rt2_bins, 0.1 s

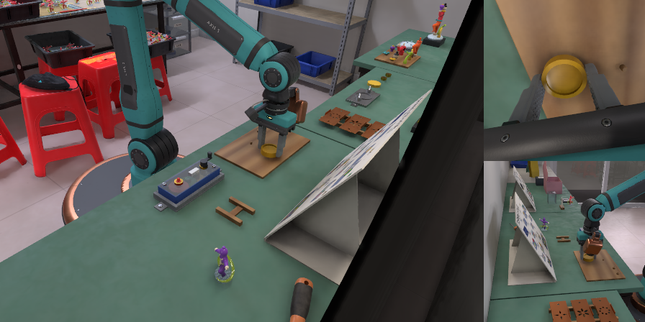R 496 -77 30, 0 0 -100, -95 32 0, 51. Camera 668 -917 570, -24 79 -57, 94 33 6

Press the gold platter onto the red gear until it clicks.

0 128 127 142 128 128 128 160
